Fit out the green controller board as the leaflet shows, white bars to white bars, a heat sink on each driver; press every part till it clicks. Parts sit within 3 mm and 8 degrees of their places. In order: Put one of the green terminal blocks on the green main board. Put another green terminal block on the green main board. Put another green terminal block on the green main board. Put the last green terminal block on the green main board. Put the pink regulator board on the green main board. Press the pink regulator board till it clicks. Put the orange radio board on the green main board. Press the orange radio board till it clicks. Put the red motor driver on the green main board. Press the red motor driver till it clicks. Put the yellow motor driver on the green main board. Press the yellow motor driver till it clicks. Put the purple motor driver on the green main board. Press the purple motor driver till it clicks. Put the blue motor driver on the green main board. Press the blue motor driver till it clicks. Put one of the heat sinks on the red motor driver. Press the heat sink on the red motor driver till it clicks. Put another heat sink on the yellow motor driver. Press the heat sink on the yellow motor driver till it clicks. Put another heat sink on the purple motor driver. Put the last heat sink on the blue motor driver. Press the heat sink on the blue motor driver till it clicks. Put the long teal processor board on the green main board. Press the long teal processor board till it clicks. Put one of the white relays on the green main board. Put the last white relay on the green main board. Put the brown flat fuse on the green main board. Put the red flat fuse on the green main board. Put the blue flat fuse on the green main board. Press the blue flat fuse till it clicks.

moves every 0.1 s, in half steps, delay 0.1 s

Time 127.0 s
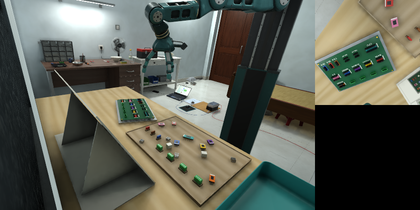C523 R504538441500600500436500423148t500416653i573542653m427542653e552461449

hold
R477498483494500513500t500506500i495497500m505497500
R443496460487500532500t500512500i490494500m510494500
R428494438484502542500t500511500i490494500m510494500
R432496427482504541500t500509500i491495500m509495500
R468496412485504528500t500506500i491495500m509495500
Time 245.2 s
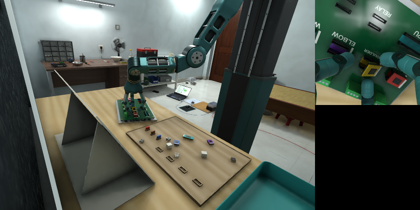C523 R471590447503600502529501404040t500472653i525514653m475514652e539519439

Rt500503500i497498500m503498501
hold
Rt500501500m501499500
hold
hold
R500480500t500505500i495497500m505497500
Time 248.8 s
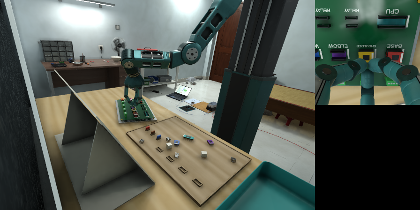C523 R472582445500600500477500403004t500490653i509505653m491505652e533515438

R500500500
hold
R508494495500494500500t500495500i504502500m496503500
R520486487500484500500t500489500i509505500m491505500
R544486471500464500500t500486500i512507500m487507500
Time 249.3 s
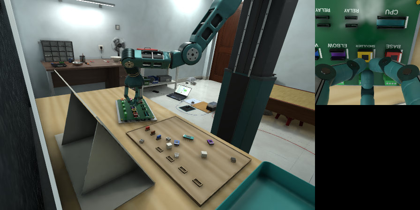C523 R473581445500600500480500402008t500487653i511506653m489506652e533516438

R573494451500440500500i510506500
R597500435500422500500
R609500427500412500500
R613500424500408500500
R613502424498406499500
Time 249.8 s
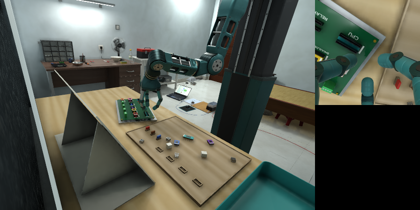C523 R495580430500600501541501409034t500475653i522513653m478513652e560525439

R612502426498406499500
R610502425498406499500
R611502423498406499500
R612502422498406499500
R614502423497406498500
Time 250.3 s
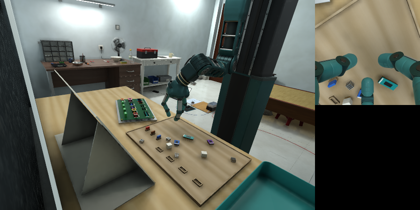C523 R525580410499600501596501472034t500475653i522513653m478513652e583526454

R612502422498406496500
R609506424498410496500
R601516429498416496500
R582530445498432496500
R553542465499456497500
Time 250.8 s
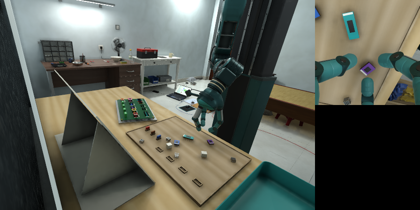C523 R552582391499600501587500549034t500475653i522513653m478513652e579525465

R528538482499478497500
hold
hold
R500500500
R500500500498500499500
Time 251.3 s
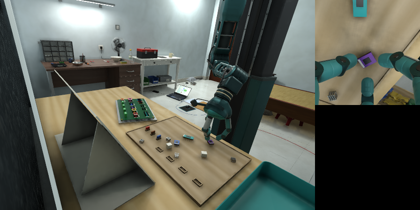C523 R558588388500600501579500562034t500475653i522513653m478513652e577525464

hold
hold
R502512501
R502522501
R502524501
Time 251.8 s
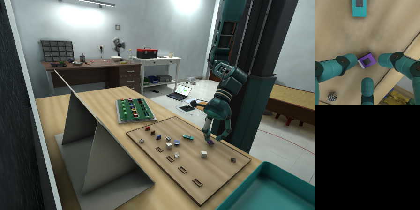C523 R558589388500600500579500562034t500475653i522513653m478513652e577525464

R500520500
R500516500
R500510500
R500506500
hold
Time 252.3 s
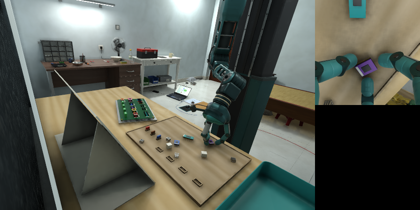C523 R558593388500600500579500562034t500475653i522513653m478513652e577525464

hold
hold
Rt500507500i493496500m507496500
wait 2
Rt500503499
Rt500504499m504498499
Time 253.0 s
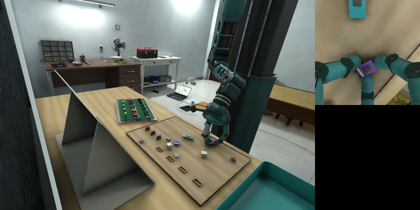C523 R558594388500600500579500562022t500480653i517510653m483510653e577525464

Rt500505498i498499498m506497498
Rt500506498i497498498m507496498
Rt500507497i496498498m508495497
Ri496498498m509495496
Rt500508496m510494495
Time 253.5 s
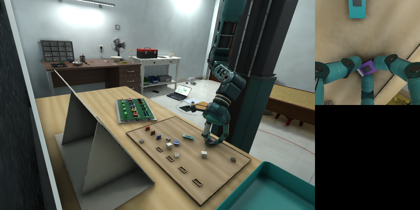C523 R558594388500600500579500562020t500482653i516509652m484510653e577525464

hold
hold
R500492500
R500482500
R497464498499502502500
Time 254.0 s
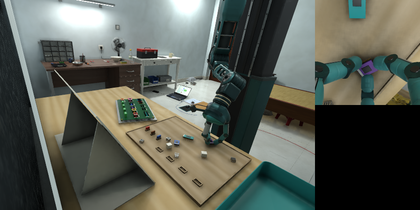C523 R558593388500600500579500562020t500482652i516509652m484509653e577525464

R490448494499510502500
R468446480500538500500
R441454466501570498500
R424472460501590498500
R417490460502598501500
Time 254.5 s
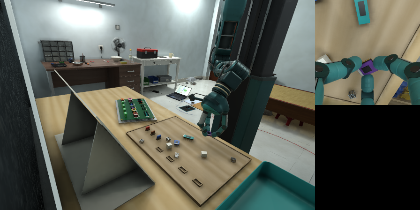C523 R551581384500600499592500539020t500482652i516509652m484509653e577526457

R415498466502600501500
R415500473502600501500
R417500479499600502500
R418498480496600502500
R415498473491598504500
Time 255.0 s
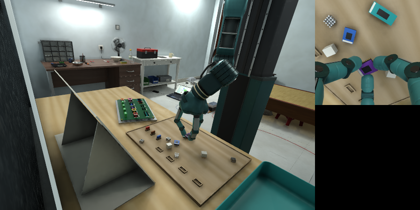C523 R529580376500600499587499451020t500482652i516509652m484509653e569525430

R409496464484596507500
R401496462477594507500
R398496467471594508500
R400496483474596505500
R404496499476596501500
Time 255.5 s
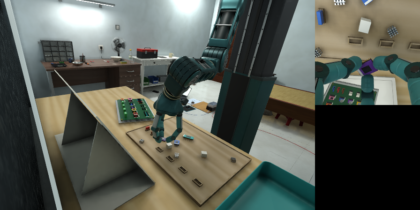C523 R505580367490598485518487402020t500482652i516509652m484509653e552517412

R412498516479596496500
R422498531484596492500
R431498547486598489500
R441500557488598485500
R453500567489596484500
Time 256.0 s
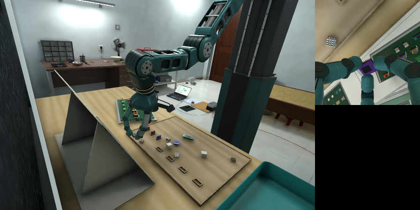C523 R482579372478596483436473428020t500482652i516509652m484509653e534508411

R463500574492596483500
R474502580494596480500
R483500584495596478500
R495502587498596477500
R505504590500596477500
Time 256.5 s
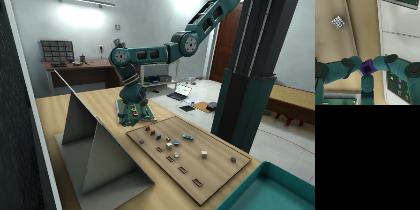C523 R473579392485599493401485508020t500482652i516509652m484509653e524506423

R507504591502596478500
R501502590502596482500
R492502589499598490500
R485500592500598496500
R483500595501598498500
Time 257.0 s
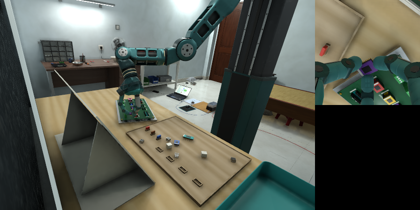C523 R473580416500600500444500583020t500482652i516509652m484509653e528513439

R484500598500598500500
R487502605500600500500
R487502608502598501500
R490506607503592499500
R495512598503582499500
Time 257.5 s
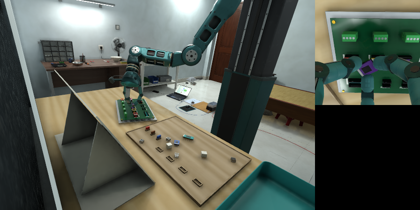C523 R469580443501600499531501595020t500482652i516509652m484509653e539519451

R498528567502556501500
R500542533502528501500
R500532512503510499500
hold
hold
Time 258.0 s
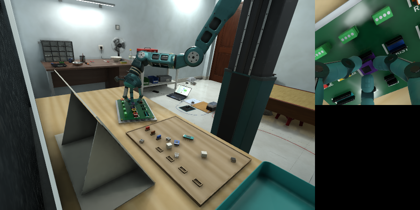C523 R468587458501600499569500572020t500482652i516509652m484509653e543520454

hold
R500504500499500497500
R499506502497500493500
R497508501
R498510499
